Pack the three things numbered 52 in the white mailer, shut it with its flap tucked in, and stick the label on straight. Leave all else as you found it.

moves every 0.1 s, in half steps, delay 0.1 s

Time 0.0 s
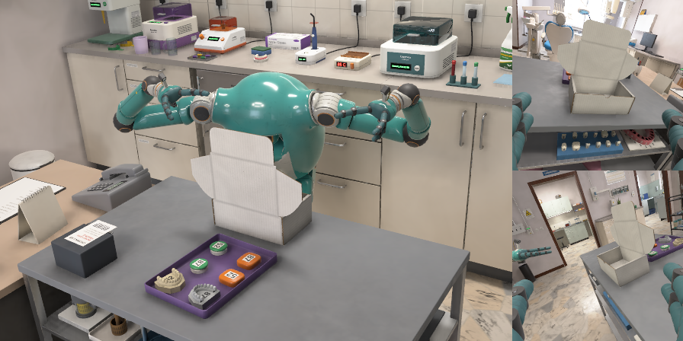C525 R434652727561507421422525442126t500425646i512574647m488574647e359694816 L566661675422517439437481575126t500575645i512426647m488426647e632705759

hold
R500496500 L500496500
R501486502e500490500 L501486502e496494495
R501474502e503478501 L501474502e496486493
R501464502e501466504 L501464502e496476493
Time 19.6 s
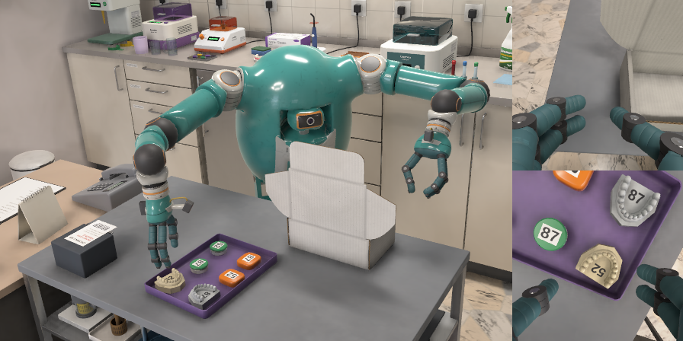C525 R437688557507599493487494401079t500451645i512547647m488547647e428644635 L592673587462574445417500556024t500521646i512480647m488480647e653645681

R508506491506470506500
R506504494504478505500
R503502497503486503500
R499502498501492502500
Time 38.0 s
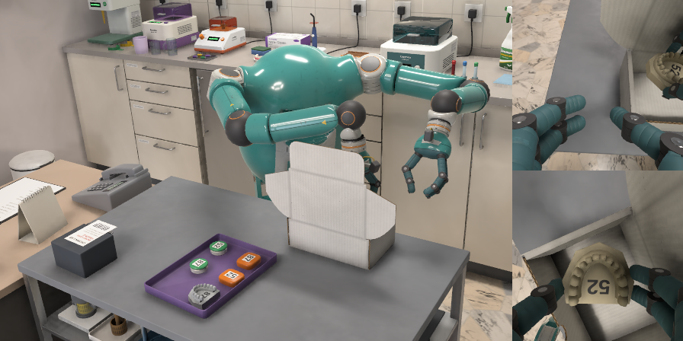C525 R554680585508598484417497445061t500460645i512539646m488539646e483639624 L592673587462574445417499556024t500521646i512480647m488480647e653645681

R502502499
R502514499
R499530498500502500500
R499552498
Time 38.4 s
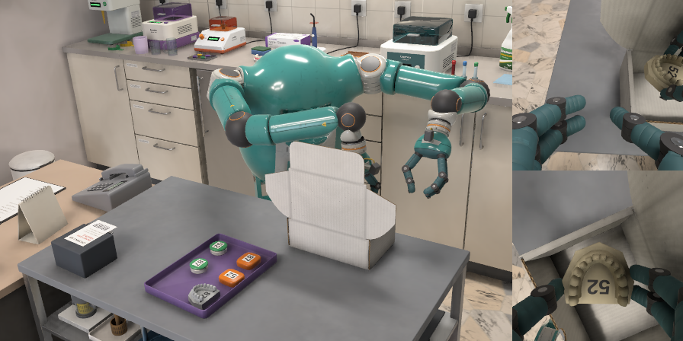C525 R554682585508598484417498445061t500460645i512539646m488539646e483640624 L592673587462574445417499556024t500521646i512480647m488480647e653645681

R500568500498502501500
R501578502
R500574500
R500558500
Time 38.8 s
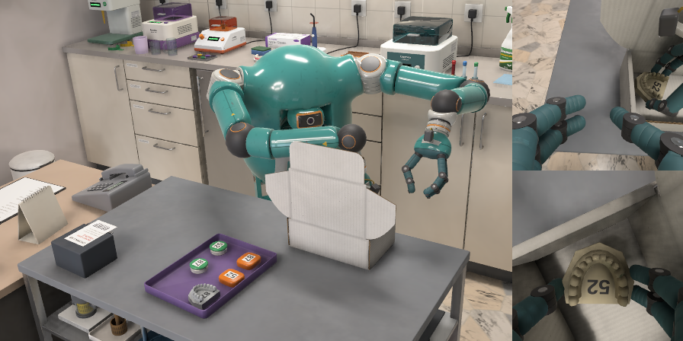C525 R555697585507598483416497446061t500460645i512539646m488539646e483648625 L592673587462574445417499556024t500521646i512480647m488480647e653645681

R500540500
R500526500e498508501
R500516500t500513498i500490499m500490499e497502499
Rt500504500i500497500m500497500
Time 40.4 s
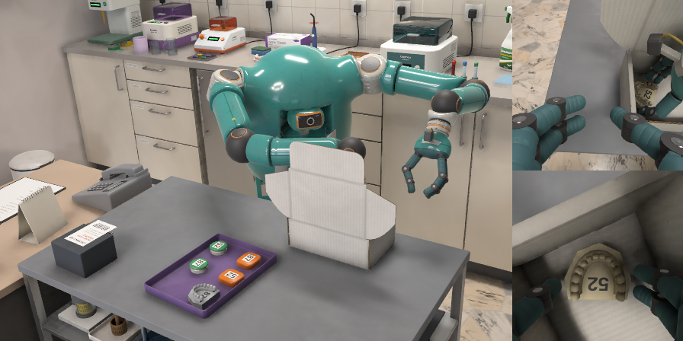C525 R554703584507598483416497446072t500455645i512544647m488544646e482651626 L592673587462574445417499556024t500521646i512480647m488480647e653645681

R494410506t500505500i500495500m500495500
R485418518t500505500i500495500m500495500
R468442538502498499500i500498500m500498500e456474493
R450466559502496499500t500508499i500494499m500494499
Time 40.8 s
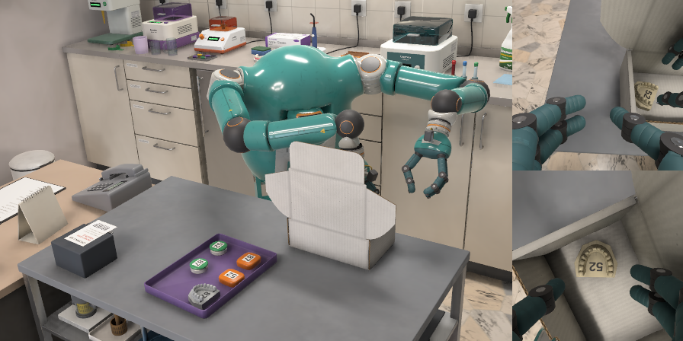C525 R553684586507598483416497446064t500459646i512540647m488540646e481643624 L592673587462574445417499556024t500521646i512480647m488480647e653645681

R436486574500494500500t500503500i500498500m500498500
R432496581500494500500t500499500i500500501m500500501
R431496586502492499500i500502501m500502501e420508505
R429498586503492501500i500501500m500501500e418484508
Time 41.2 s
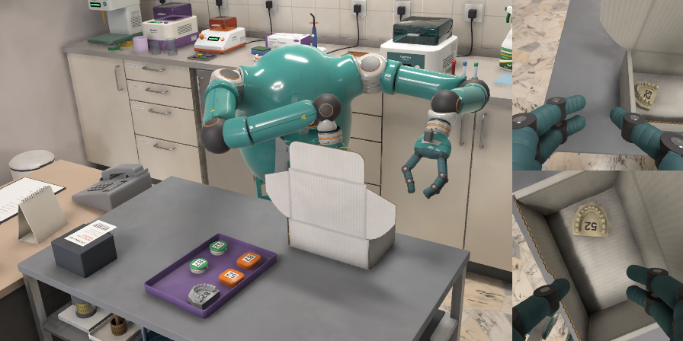C525 R539679603509598482419497442059t500462645i512538647m488538647e460643624 L592673587462574445417499556024t500521646i512480647m488480647e653645681

R429498586503494501500t500499500e422480511
R431498584502494499500e427490515
R428500574502494499500
R424502557503494501500
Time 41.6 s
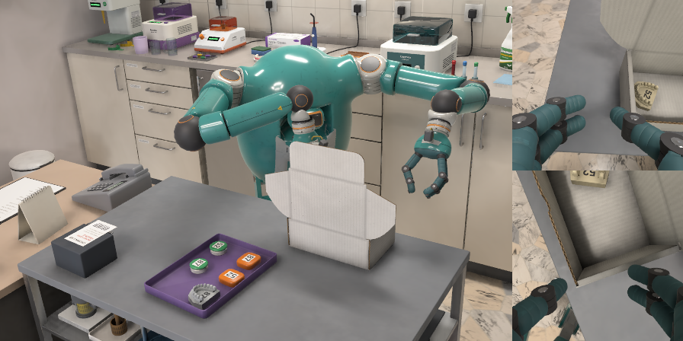C525 R525678619510598482421497438061t500460645i512538647m488538647e447641626 L592673587462574445417499556024t500521646i512480647m488480647e653645681

R416506525503494501500
R410508494500492500500
R405510472500492500500
R403512460500494500500
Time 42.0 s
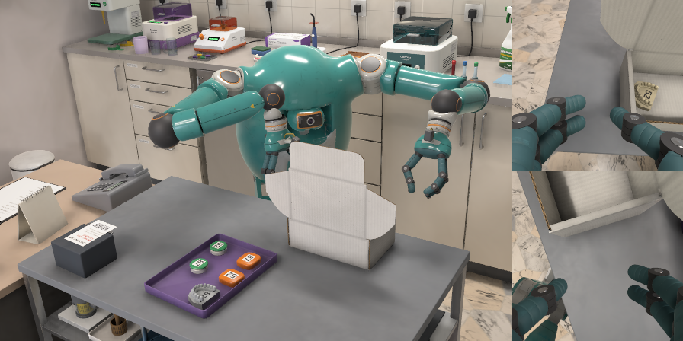C525 R507679626511598483424497435061t500460645i512538647m488538647e428640634 L592673587462574445417499556024t500521646i512480647m488480647e653645681

R407512453500494500500
R413512446500494500500
R431514432501494502500
R450516418499494503500
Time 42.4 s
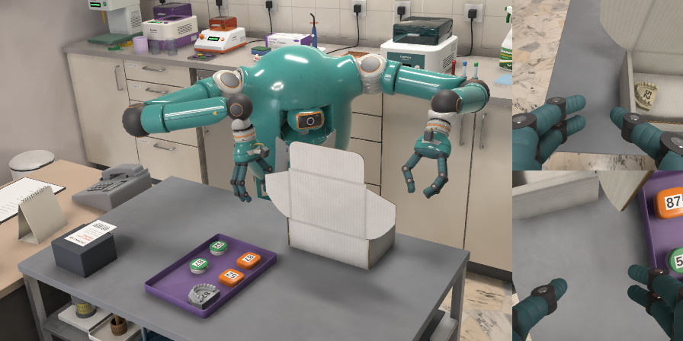C525 R487682616512598483428497431061t500460645i512538647m488538647e409636649 L592673587462574445417499556024t500521646i512480647m488480647e653645681

R469516405498494501500
R479516397498494501500
R484516394498494501500
R486516393498492501500
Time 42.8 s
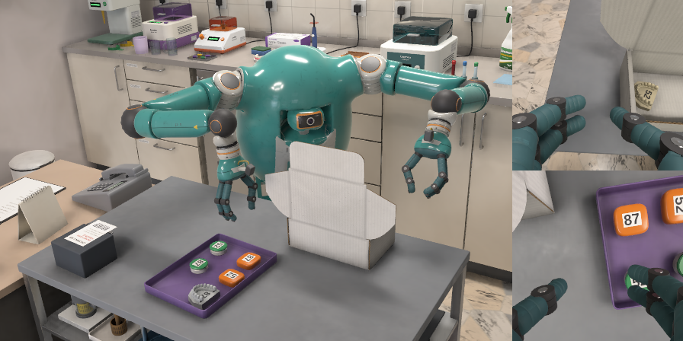C525 R478685596512598484431497428061t500460645i512538647m488538647e410639648 L592673587462574445417500556024t500521646i512480647m488480647e653645681

R485516391498492501500
R486514393496494501500
R487514397496494501500
R488512405498494501500
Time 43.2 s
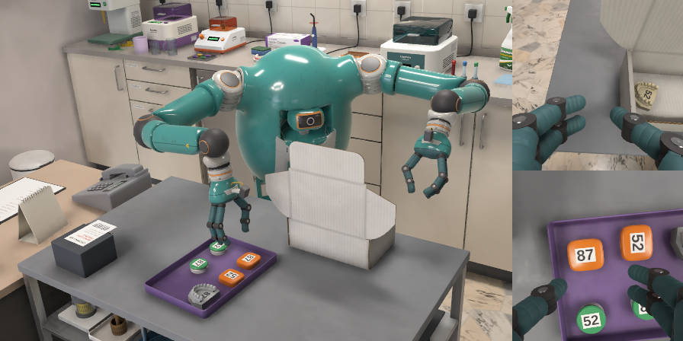C525 R475689573513598484435497424061t500460645i512538647m488538647e421644639 L592673587462575445417500556024t500521646i512480647m488480647e653645681

R491510427498496501500
R495506453
R499502477
hold
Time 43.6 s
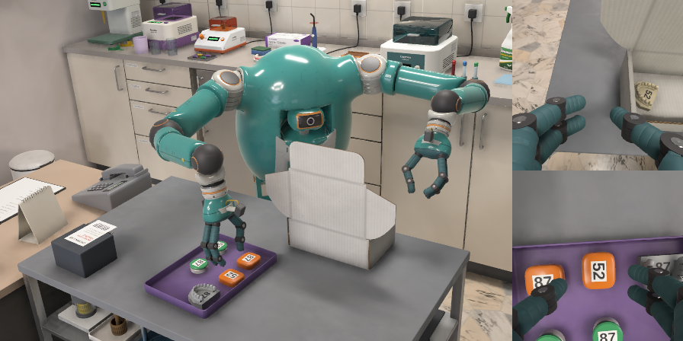C525 R472691556514598485437497422061t500460645i512538647m488538647e433645632 L592673587462575445417500556024t500521646i512480647m488480647e653645681

R500500500498500501500
R500500500
R500502500
R501512502500502500500
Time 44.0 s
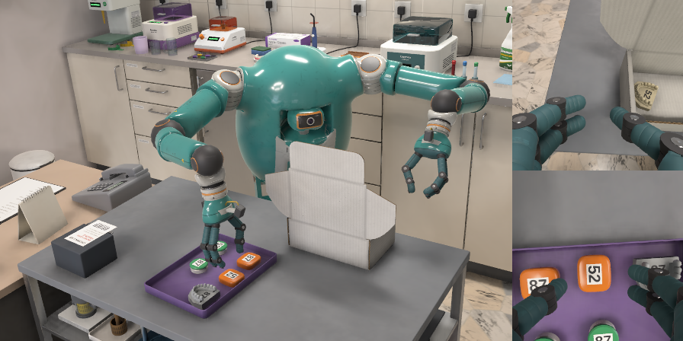C525 R472691556514598484438496422061t500460645i512538647m488538647e432645632 L592673587462574445417499556024t500521646i512480647m488480647e653645681

R501524504498506501500
R501538504498506501500
R499548503500506500500
R501548502
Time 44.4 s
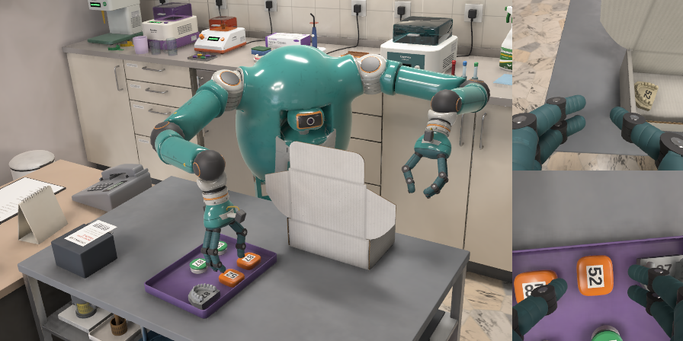C525 R472696556513598483435495424061t500460645i512538647m488538647e431647633 L592673587462574445417499556024t500521646i512480647m488480647e653645681

R501540502
R500528500
R500518500
R500508500
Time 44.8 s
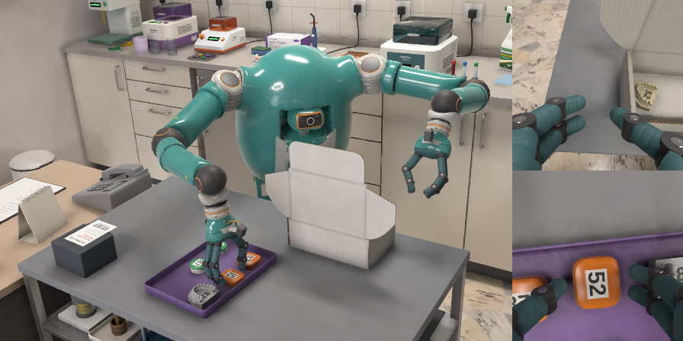C525 R472705556513598483434495425061t500460645i512538647m488538647e432652634 L592673587462574445417499556024t500521646i512480647m488480647e653645681

hold
Rt500504500i500496500m500496500
Rt500505500i500495500m500495500
Rt500505500i500495500m500495500
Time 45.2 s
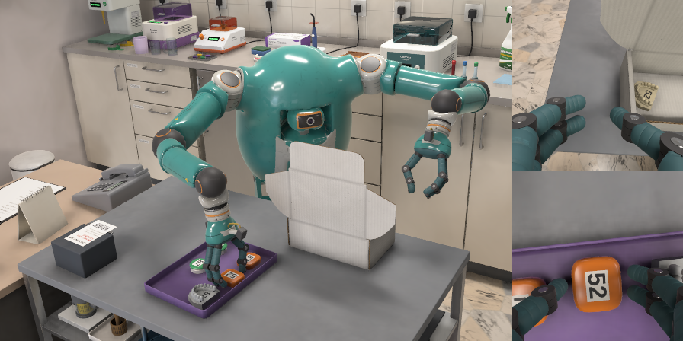C525 R472706557513598483434495425056t500463645i512536647m488536647e432652634 L592673587462574445417499556024t500521646i512480647m488480647e653645681

Rt500505500i500495500m500495500
Rt500505500i500495500m500495500
Rt500505500i500495500m500495500
Rt500500501i500495500m500499500
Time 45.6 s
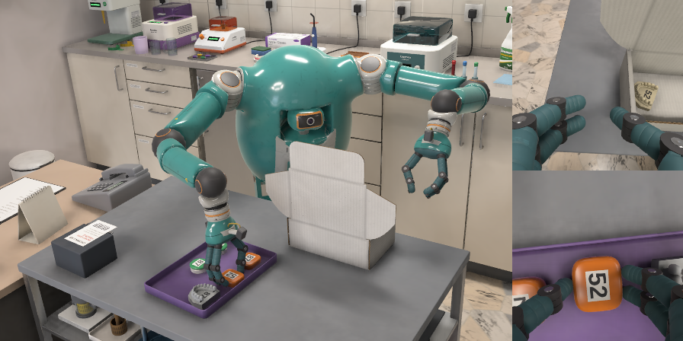C525 R472706556513598483434495425047t500467645i512531647m488532647e432652634 L592673587462574445417499556024t500521646i512480647m488480647e653645681

Rt500503499i500498499m500498499
Rt500508498i500496499m500495499
R500502500t500513496i500493498m500492498
Rt500512497
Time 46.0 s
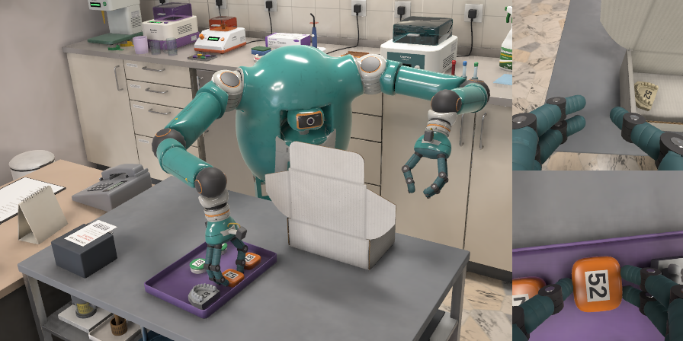C525 R472706556513598483434495425045t500468645i512531646m488531646e432652634 L592673587462574445417499556024t500521646i512480647m488480647e653645681

Ri500491499m500491499
Ri500491498
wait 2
R500486500
R501470502e496480499
R502450508e490472501
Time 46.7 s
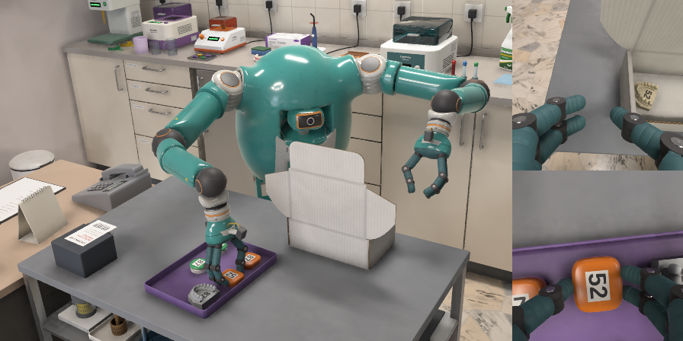C525 R472705557513598483434495425044t500469645i512530646m488531647e432652634 L592673587462574445417499556024t500521646i512480647m488480647e653645681

R503442522e481472506
R507446546500502500500
R511454572
R513466592
